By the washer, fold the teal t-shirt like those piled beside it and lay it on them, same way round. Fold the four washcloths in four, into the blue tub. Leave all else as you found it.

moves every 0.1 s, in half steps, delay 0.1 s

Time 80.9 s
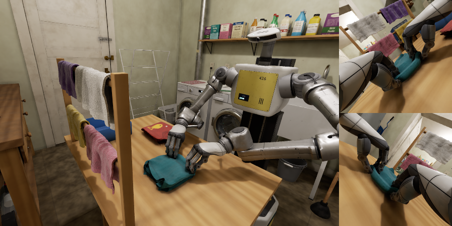C520 R510608405481587454467450420007t516536635i526559637m507559637r489555632e538609530 L527609385452587487584550523008t516463635i525439637m507439636r489446632e648554357

Rt501504499i499495498m500496498 Lt500499500i499509498m500507499
Rt501511497i498491497m500495497r500497499 Li499505498m500508498
Rt502518495i497487496m499493496 Lt501490497i498508497m499505497
Rt502521493i496486495m499492496 Lt502483495i497510496m499506496
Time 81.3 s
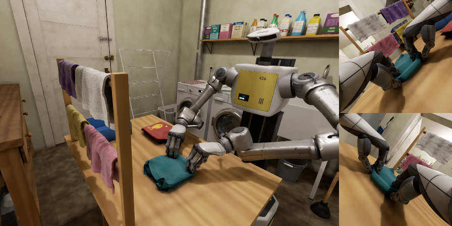C520 R510608405481587454467450420006t516536635i526558637m507558637r489553633e538609530 L527609385451586487583550523006t516464635i526442637m507442637r489447631e648554357

Rt502521493 Lt503477493i497514495m499507496
Rt502521493i497486495 Lt503478493
Rt502521493 Lt502478493
Rt502520493 Lt502478493
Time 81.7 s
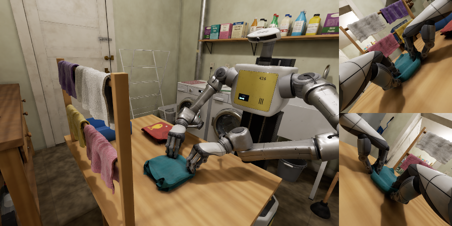C520 R510609405481587454467450420004t516537635i525557637m506558637r489553632e538609530 L527609385451586487583550523004t516462635i527443637m507442637r489447632e648554357

R498504502500502500500t502521493 L502504500t502478493i495513495
Rt502521493 Lt502478493m499509496
Rt502521493 Lt503478493i496514495
Rt502521493 Lt502478493
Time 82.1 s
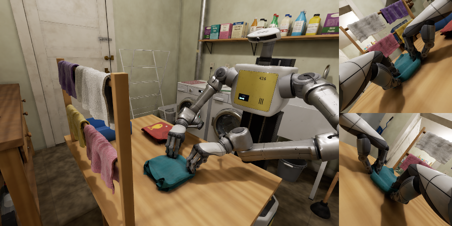C520 R510609405480586454467450420004t516537635i526556636m506558637r489554632e538610529 L527609385451586487583550523004t516462635i526442637m506441637r489447632e648554357

Rt502521493 Lt503478492
Rt502521493 Lt503477492i496514495m500510496
R498500502t502521493 L500500500t503477492
R498488500504500498500t502521493 L500488498500500496500t503477492
R496474500506500498500t502521493 L500474498502500494500t503477492i496514495m499510495
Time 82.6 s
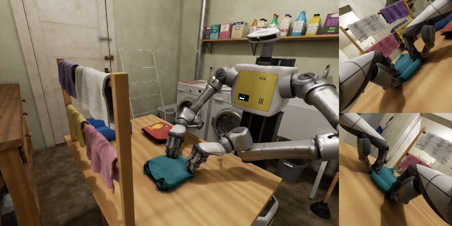C520 R510608405481587455466451420004t516537635i526556636m506558636r489554632e538609529 L527608385452587487584549523003t516462636i527444636m507442638r489447632e647553357

R496460500506500498500t502521493 L500460498502500492500t503476492
R496454500508500496500t502521493 L498454498502500492500t503476492e486446494
R496448498508500496500t502521493 L496448496500500492500t503476492e486436494
R494446496510500496500t502521493 L496446494502500490500t503476492i495513495
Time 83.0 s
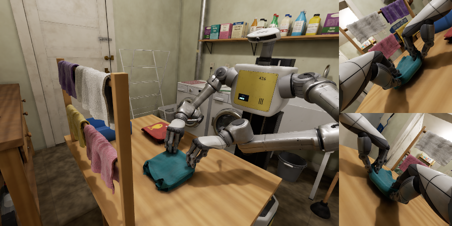C520 R509600404483590459465455417004t516537635i526556636m506558636r489553632e533605526 L526601384456589488586545523003t516463636i527445636m507442637r489447632e646546356

R490444494514500496500t502521493 L492444490504500486500t503476492
R486440490516498494500t502521493e451434461 L488440490504502482500t503476492
R482436488518498492500t502521493 L484438488504502480500t503476492
R480436486518498492500t502521493 L482434486504500480500t503476492m499510495
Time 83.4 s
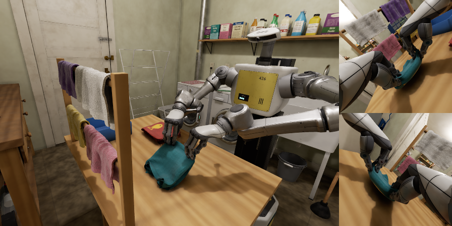C520 R506587402487595470464467413004t516537635i526556636m506557636r489553632e522590517 L524587382468594492591533524003t516463636i527444636m507442637r489447632e642524356

R482434486520498492500t502521493 L484434484504500480500t503476492e467398523
R486434488520500492500t502521493 L486434488504502480500t503476492e469396529
R492434494518500494500t502521493 L492434492504502482500t503476492e473402533
R498436498516498494500t502521493 L498436498502500482500t503476492e479412534
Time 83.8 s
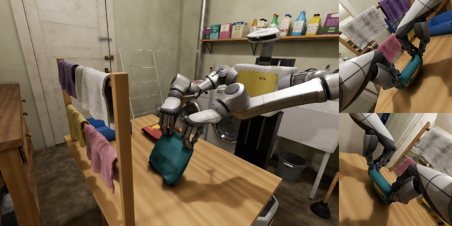C520 R503574400493598483463482409004t516537635i526556636m506557636r489553632e515575507 L521574379481598496595519524003t516463636i527445636m507442637r489447631e637503361

R500436502514498494500t502521493 L502436500502500484500t503476492e481422534
R502440504512498496500t502521493 L504440502502500486500t503476492e485430534
R504444504512500496500t502521493 L506444504502502488500t503476492
R506448506510500496500t502521493 L508450506500502488500t503476492
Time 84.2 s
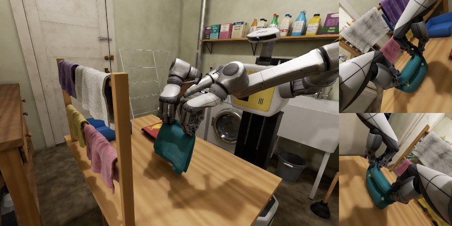C520 R504562400497600493464492407004t516537635i526556636m506557636r489553632e512563500 L522562379491600499597509524003t516463636i527445636m507442637r489447631e635488368

R508452506510498496500t502521493 L508454506500500488500t503476492
R506458508508498498500t502521493 L508458508500500490500t503476492
R506462508508500498500t502521493 L510464508500502492500t503476492
R506472508506500498500t502521493 L510472506500500494500t503475492
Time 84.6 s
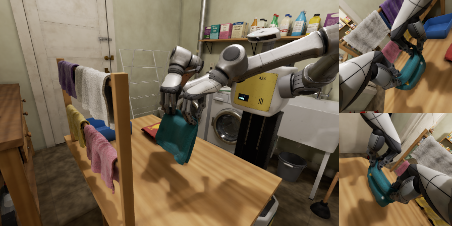C520 R505553401499600499464498407004t516537635i526556636m506557636r489553632e511555497 L523553381498600500597502523003t516463636i527445636m507442637r489447631e635480372

R504486506t502521493 L508486502500500496500t503475492
Rt502521493 Lt503475492
R500500502t502521493 Lt503475492m499510496
Rt502521493 Lt503475492i495514495
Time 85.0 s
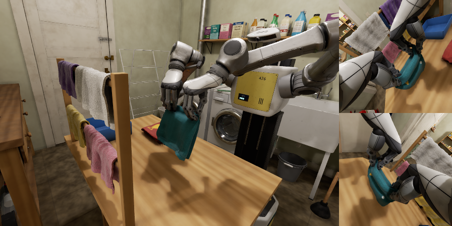C520 R506551402500600500465500406004t516537635i526556636m506557636r489553632e511553496 L524551382499600500597501523003t516463636i527445636m507442637r489447631e635479372

R500500502t502521493 Lt503475491
Rt502521493 Lt503475491
Rt502521493 Lt503475491m500510495r500501500
Rt502521493 Lt503475491
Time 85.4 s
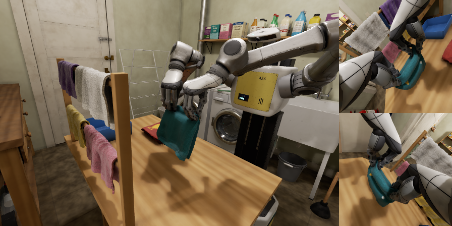C520 R506551402500600500465500406004t516537635i526556636m506557636r489553632e511553496 L524551382499600500597501523003t516463636i525444636m507443637r489448631e635479372

Rt502521493 Lt503475491
Rt502521493 Lt503475491
Rt502521493 Lt503475491
Rt502521493 Lt503475491 B500501498
Rt502521493 Lt503475491 B501503491
Rt502521493 Lt503475491 B503507479
Rt502521493 Lt503475491 B505511466
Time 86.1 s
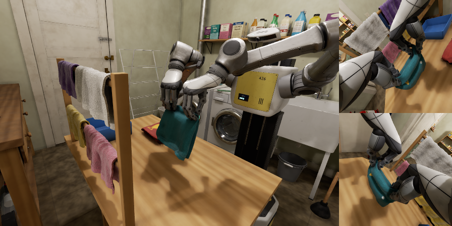C520 R505551404500600500463500407004t516537635i526556636m506557636r489553632e511553498 L522551383499600500598501521003t516463636i525444636m507443637r489448632e632479371

Rt502521493 L500502498t503475491 B507515453
Rt502521493 Lt503475491 B509518443
Rt502521493 Lt503475491 B511521434
Rt502521493 Lt503475491 B512523429
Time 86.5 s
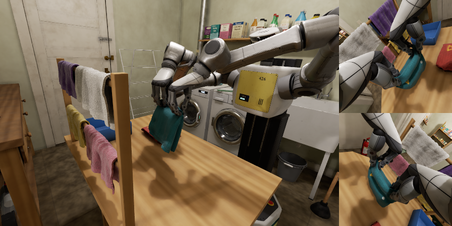C520 R495551416500600500452500412004t516537635i526556636m506557636r489553632e512553509 L509551394499600500600501509003t516463636i525444636m507443637r489448632e618479369

Rt502521493 Lt503475491 B512524425
Rt502521493 Lt503475491 B512524424
Rt502521493 Lt503475491 B512524425
Rt502521493 Lt503475491 B511523429
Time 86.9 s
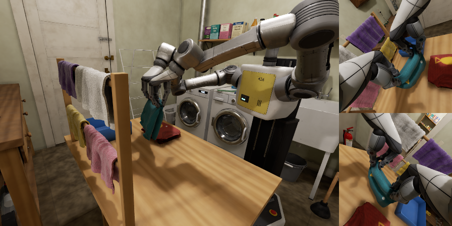C520 R479551445500600500432500427004t516537635i526556636m506557636r489553632e521553532 L488551419500600500599500484003t516462636i525444636m507443637r489448632e584479369

Rt502521493 Lt503475491 B510521435
Rt502521493 Lt503475491 B509518444
Rt502521493 Lt503475491 B507514454
Rt502521493 Lt503475491 B505510467
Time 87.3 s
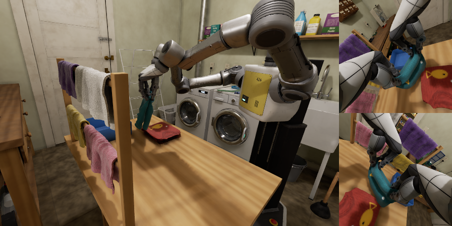C520 R473551468500600500419500441004t516537635i526556636m506557636r489552632e529553545 L477551441500600500594500466003t516462636i525443636m507443637r489448632e563479374

Rt502521493 Lt503475491 B503506480
Rt502521493 Lt503475491
Rt502521493 Lt503475491
Rt502521493 Lt503475491
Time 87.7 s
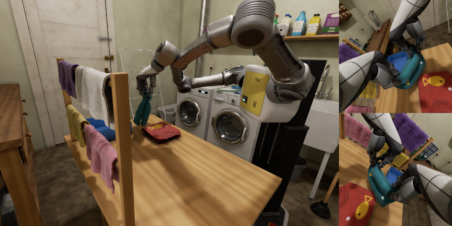C520 R472551475500600500417500445004t516537635i526556636m506557636r489552632e531553548 L474551448500600500592500461003t516462636i525443636m507443637r489448632e559479375

Rt502521493 Lt503475491
Rt502521493 Lt503475491
Rt502521493 Lt503475491
Rt502521493 Lt503475491
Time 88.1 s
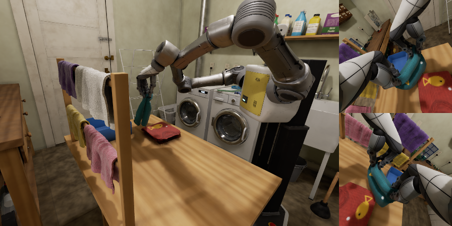C520 R472551475500600500417500445004t516537635i526556636m506557636r489552632e531553548 L474551448500600500592500461003t516462636i525443636m507443637r489448632e559479375

Rt502521493 Lt503475491
Rt502521493 Lt503475491
Rt502521493 Lt503475491
R502498500t502521493 L502498500500500500500t503475491
Rt502521493 Lt503475491
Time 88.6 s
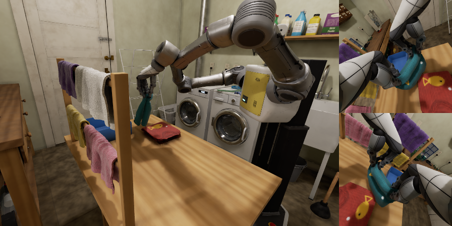C520 R472551474500600500417500445004t516537635i526556636m506557636r489552632e531553548 L474551448500600500592500461003t516462636i525443636m507443637r489448632e559479375

Rt502521493 Lt503475491
Rt502521493 Lt503475491
Rt502521493 Lt503475491
Rt502521493 Lt503475491
Rt502521493 Lt503475491
R506500502500502500500t502521493 L504502498500502500500t503475491
R516500500500506498500t502521493 L510502496498506498500t503475491
R524502497500510496500t502521493 L514500492498510496500t503475491
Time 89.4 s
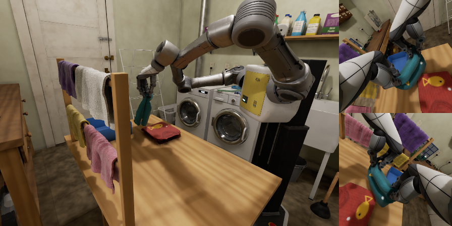C520 R473550474500600500416500446004t516537635i526556636m506557636r489552632e531553548 L475551448500600501592500460003t516462636i524444636m507443637r489448632e560479375

R530500495500514496500t502521493 L516500490498514496500t503475491
R532500493498516496500t502521493e500494508 L518500490498514496500t503475491
R536500493498516494500t502521493e498480518 L520502488498516494500t503475491
R538500495500516492500t502521493e498474518 L520502490498518494500t503475491
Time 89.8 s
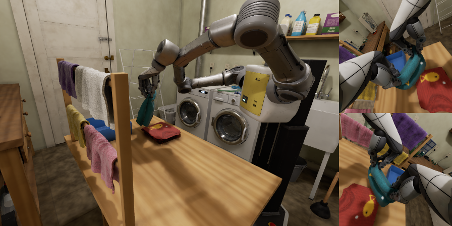C520 R479551473503600499411502455004t516537635i526556636m506557636r489552632e531552549 L478550446503600499588497452003t516462636i524444636m507443637r489448632e561480372

R540500493500518492500t502521493e496470512 L520502488498520492500t503475491
R540498491498520492500t502521493e496468512 L522502488498520492500t503475491
R542500491498522492500t502521493e496468510 L522500488498522492500t503475491
R544500489498522492500t502521493e496468506 L522500488498522492500t503475491
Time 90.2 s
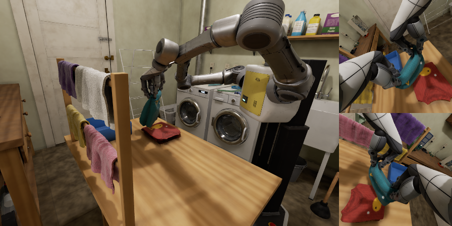C520 R486551471508600498406506466004t516537635i526556636m506557636r489552632e530547552 L482550444508600498581493441003t516462636i524444636m507443637r489448632e561481370

R542500489500524492500t502521493e496470502 L522502486498524492500t503475491
R542500487500524490500t502521493e496468500 L520502488498524490500t503476491
R540500487498524490500t502521493e496464500 L518502488498524490500t503476491
R538500487496524490500t502521493e496462498 L518502490496524490500t503476491
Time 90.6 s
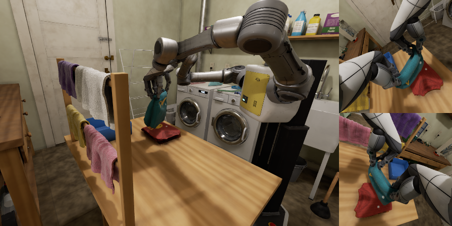C520 R495551468513599495402512482004t516537635i526556636m506557636r489552632e529540552 L486550442513599496569488429003t516462636i524443636m507443637r489448631e561484367

R536500487494522488500t502521493e498468500 L516502490494524488500t503476491
R536500487492520486500t502521493e498466500 L516504492490522488500t503476492
R534504487492520486500t502521493e500470502 L514506494490520488500t503476492e486514516
R534506487492520486500t502521493e500472504 L514508494490520488500t503475492
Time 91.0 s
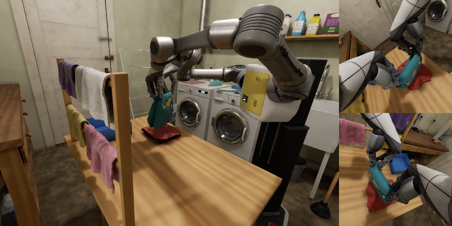C520 R503551464520597487402520500004t516537635i526556636m506557636r489552632e529531552 L491551440520597488553479418003t516462636i524444636m507443637r489448631e559487368

R532504487490520488500t502521493e502470504 L512506494490520488500t503475491e484512518
R530508489492520488500t502521493e502472506 L512510494490520488500t503475491e475518525
R528506489492518488500t502521493e502470502 L510510494490520488500t503476491
R524508489492516488500t502521493e502476502 L508510494490518490500t503476491
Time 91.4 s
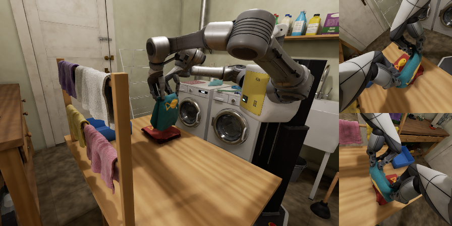C520 R509552461525595479405528511004t516537635i526556636m506557636r489552632e529526553 L493552439526595480540471413003t516462636i524444636m507443637r489448631e556488371

R522506488492516490500t502521493e502478502 L508508494492516490500t503476491
R522506490492516490500t502521493e502488502 L508510496492516490500t503476491
R520506490494514490500t502521493 L506508496492514492500t503476492
R516508490494512492500t502521493 L504508498492512494500t503476492
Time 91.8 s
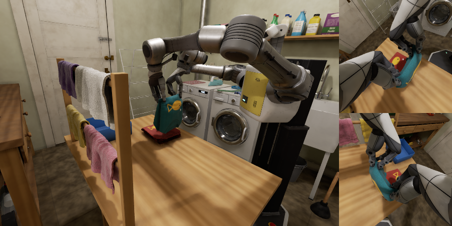C520 R514554458529591470409536522004t516537635i526556636m506557636r489552632e529521553 L495554438530591471525463411003t516462636i524444636m507443637r489448631e552491377

R514506490494510494500t502521493 L502506496494510494500t503476492
R512504492496508494500t502521493 L502508496494510494500t503475491
R508502496t502521493 Lt503475491
Rt502521493 Lt503476491
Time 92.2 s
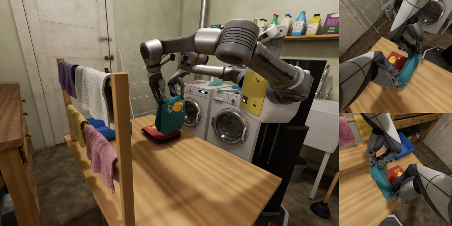C520 R516555456531589465413541527004t516537635i526556636m506557636r489552632e529522553 L496555438532588465517459410003t516462636i524444636m507443637r489448631e551492379

Rt502521493 Lt503476491
Rt502521493 Lt503476491
Rt502521493 Lt503476492
Rt502521493 Lt503476492
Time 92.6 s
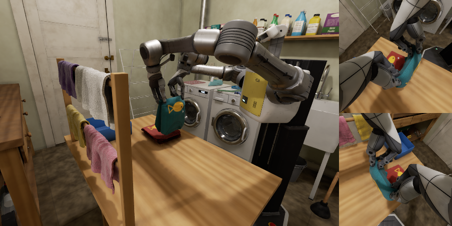C520 R516555456531589465413541527004t516537635i526556636m506557636r489552632e529522553 L496555438532588465517459410003t516462636i524444636m507443637r489448631e551492379

Rt502521493 Lt503476492
Rt502521493 Lt503475491
Rt502521493 Lt503475491
Rt502521493 Lt503475491
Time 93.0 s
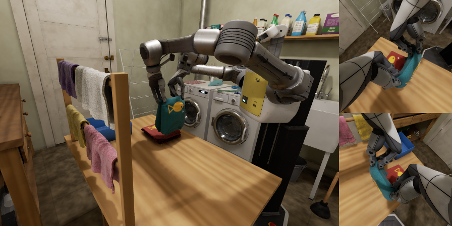C520 R516555456531589465413541527004t516537635i526556636m506557636r489552632e529522553 L496555438532588465517459410003t516462636i524444636m507443637r489448631e551492379

Rt502521493 Lt503476491
Rt502521493 Lt503476491
Rt502521493 Lt503476491
Rt502521493 Lt503476492
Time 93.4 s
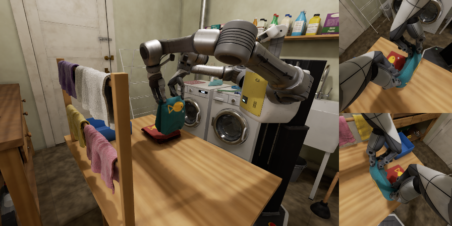C520 R516555456531589465413541527004t516537635i526556636m506557636r489552632e529522553 L496555438532588465517459410003t516462636i524444636m507443637r489448631e551492379

Rt502521493 Lt503476492
R506500500t502521493 L502502496t503476492
R510502494498500498500t502521493 L506504490t503475491
R516504486t502521493 L512506484498500500500t503475491
R520508482498498498500t502521493 L516510480496500498500t503475491
R522508480496498498500t502521493 L518512478t503476491
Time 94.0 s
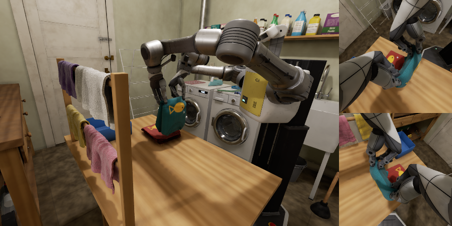C520 R518556454531588464413542527004t516537635i526556636m506557636r489552632e529523552 L498555436532588465517458411003t516462636i524444636m507443637r489448631e551492378

R522512482496498496500t502521493 L516514478496500498500t503476491
R520514482496500496500t502521493 L516514478496500498500t503475491e502502488
R518516482496500496500t502521493 L514518480496500498500t503476492
R518518484496498496500t502521493 L514520482496500498500t503476492
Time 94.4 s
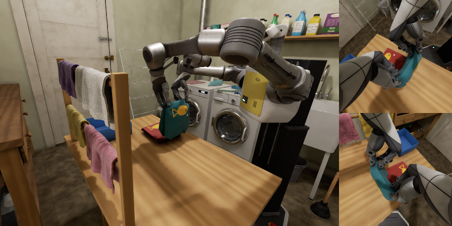C520 R521558450533586462414544526004t516537635i526556636m506557636r489552632e528524549 L501558432533587463516456411003t516462636i524444636m507443637r489448631e553492374

R516522488496498496500t502521493 L510524484494500498500t503476492
R514524490496500496500t502521493 L508524488494500498500t503475491
R510530494t502521493 L506530492t503475491
R508534498t502521493 L504536494t503475491
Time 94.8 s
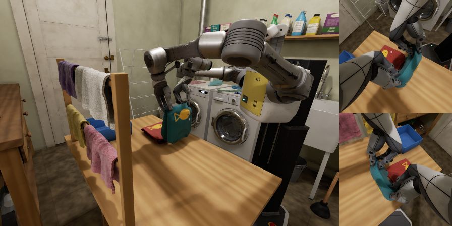C520 R524564447535585460415547525004t516537635i526556636m506557636r489552632e528529547 L504563429535585461515453413003t516462636i524444636m507443637r489448631e553494372

R506532500t502521493 L500536496t503475491
R504530502t502521493 L498530500t503475491
R494522512t502521493 L490522508t503475491
R486514522t502521493 L482516520t503475491e477514532
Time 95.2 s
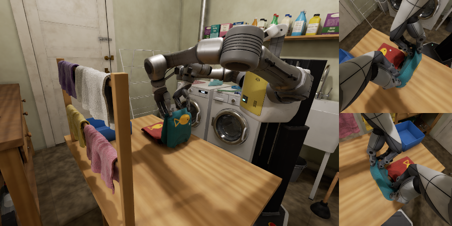C520 R524569447535585460415547525004t516537635i526556636m506557636r489552632e528533548 L503569429535585461515453413003t516462636i524444636m507443637r489448631e552496371

R475510533t502521493 L473512529t503475491
R471508537t502521493 L467510535t503475491
R471508535t502521493 L467512533t503475491
R475510533t502521493 L471512529t503475491
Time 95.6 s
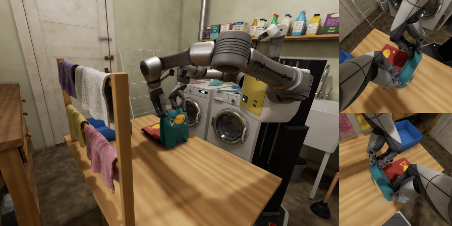C520 R517572454536585460415547525004t516537635i526556636m506557636r489552632e529535555 L497572437535585460515453413003t516462636i524444636m507443637r489448631e547499381

R477512532t502521493 L473512527t503475491
R475512529t502521493 L473514527t503475491
R475514529t502521493 L473516527t503475491
R477514530t502521493 L473516525t503475491
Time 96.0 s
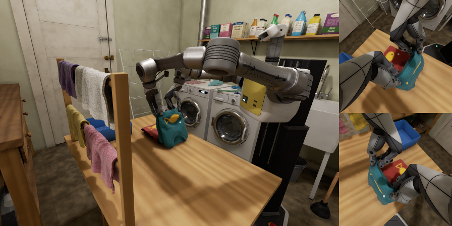C520 R511574461536585460415547525004t516537635i526556636m506557636r489552632e531537561 L491574443535585461515453413003t516462636i524444636m507443637r489448631e543503389

R479514530t502521493 L475516523t503475491
R479516528t502521493 L475518523t503475491e483524550
R479518526t502521493 L477520524t503475491
R481520526t502521493 L478520522t503475491
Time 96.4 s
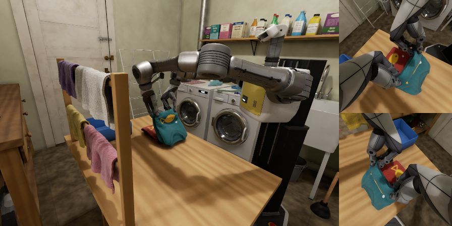C520 R507577466536585460415547524004t516537635i526556636m506557636r489552632e533538565 L486577448535585461515453413003t516462636i524444636m507443637r489448631e540506395

R481520524t502521493 L478522520t503475491
R484522522t502521493 L480524518t503475491
R486522520t502521493 L484524516t503475491
R488522520t502521493 L484524514t503475491
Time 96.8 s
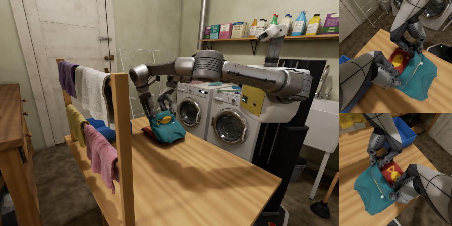C520 R502582471536585460415547524004t516537635i526556636m506557636r489552632e535541569 L481582454535585460515453413003t516462636i524444636m507443637r489448631e538512406

R488522518t502521493 L484522512t503475491
R490522516t502521493 L486522512t503475491
R492520514t502521493 L490522510t503476491
R492520512t502521493 L492524508t503476491
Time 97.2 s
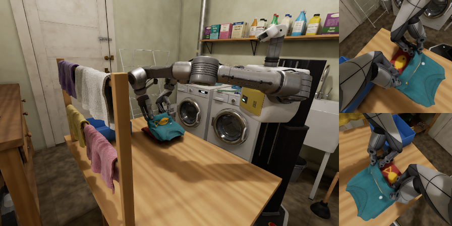C520 R499586475536585460415547524004t516537635i526556636m506557636r489552632e536543571 L478586457535585461515453413003t516462636i524444636m507443637r489448631e537516411

R494522510t502521493 L492522506t503476491
R496520510t502521493 L492520504t503475492
R496518510t502521493 L494520504t503475492
R496516508t502521493 L496518502t503476492
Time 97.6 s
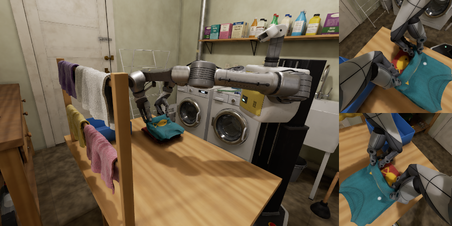C520 R497590477536585460415547524004t516537635i526556636m506557636r489552632e537545573 L476590459535585461515453413003t516462636i524444636m507443637r489448631e536520417

R500512504t502521493 L498512498t503476491
Rt502521493 Lt503476491
Rt502521493 Lt503476491
Rt502521493 Lt503476491
Rt502521493 Lt503476491
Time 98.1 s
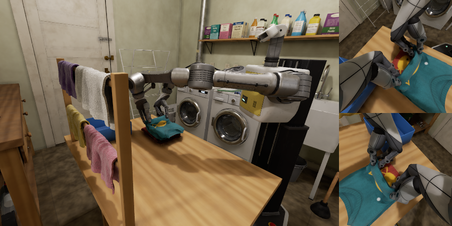C520 R496592478535585460415547525004t516537635i526556636m506557636r489552632e537546573 L475591460535585460515453413003t516462636i524444636m507443637r489448631e536522420

Rt502521493 Lt503476491
Rt502521493 Lt503476492
Rt502521493 Lt503476492
Rt502521493 Lt503476492
Rt502521493 Lt503475491
Rt502521493 Lt503475491
Rt502521493 Lt503475491
Rt502521493 Lt503476491
Rt502521493 Lt503476491
Rt502521493 Lt503476491
Rt502521493 Lt503476492
Rt502521493 Lt503476492
Rt502521493 Lt503476492
Rt502521493 Lt503475491
Rt502521493 Lt503475491
Rt502521493 Lt503476491
Rt502521493 Lt503476491
Rt502521493 Lt503476491
Rt502521493 Lt503476492
Rt502521493 Lt503476492
Rt502521493 Lt503476492
Rt502521493 Lt503475491
Rt502521493 Lt503475491
Rt502521493 Lt503476491
Rt502521493 Lt503476491
Rt502521493 Lt503476491
Rt502521493 Lt503476492
Rt502521493 Lt503476492
Rt502521493 Lt503476492
Rt502521493 Lt503475491
Rt502521493 Lt503475491
Rt502521493 Lt503476491
Rt502521493 Lt503476491
Rt502521493 Lt503476491
Rt502521493 Lt503476492
Rt502521493 Lt503476492
Rt502521493 Lt503476492
Rt502521493 Lt503475491
Rt502521493 Lt503476491
Rt502521493 Lt503476491
Rt502521493 Lt503476491
Rt502521493 Lt503476492
Rt502521493 Lt503476492
R502502502t502521493 L500504496t503476492
R498504506502498502500t502521493 L496508500502498502500t503475491
R496508510504498504500t502521493 L494510504504500504500t503476491
R496512510506500504500t502521493 L492512504504500506500t503476491
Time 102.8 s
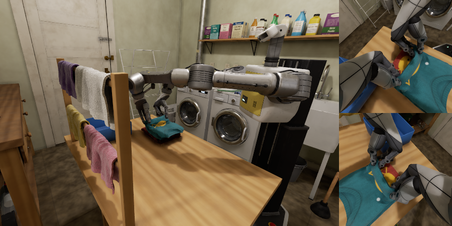C520 R495593479534586461414545525004t516537635i526556636m506557636r489552632e538546574 L474592462534586462515455412003t516462636i524444636m507443637r489448631e536524421

R494514512506500504500t502521493 L492514504504500506500t503476492
R494514512506500506500t502521493 L494516504504500506500t503476492
R496516510506500506500t502521493 L494518504506500506500t503476492
R498518508508498504500t502521493 L494518502506500506500t503476491
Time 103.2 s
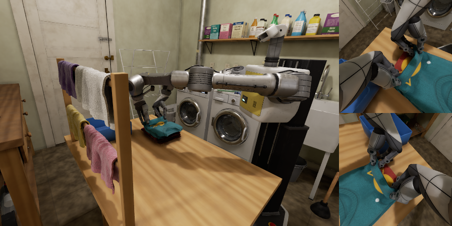C520 R493596482531588465413541527004t516537635i526556636m506557636r489552632e538547574 L472595464531589466517459410003t516462636i525444636m507443637r489448631e536526422

R498516506506498504500t502521493 L496516498504500506500t503476491e500512510
R500514506504500504500t502521493 L498514498502500506500t503476492
R502510504t502521493 L500510496502500504500t503476492
Rt502521493 Lt503476492
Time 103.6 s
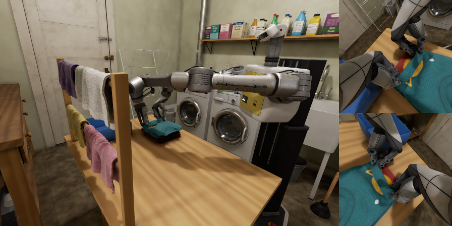C520 R492598483528590467412538528004t516537635i526556636m506557636r489552632e538548574 L471598465528591468518462409003t516462636i525443636m507443637r489448631e536526422

R504502500502498500500t502521493 Lt503476492
Rt502521493 Lt503476492
Rt502521493 Lt503476492
Rt502521493 Lt503476491
Rt502521493 Lt503476492
R506502500502500502500t501512496i498496498m500500498r500507501 L502500492500500502500t501486495i499506497m499502497r500493501
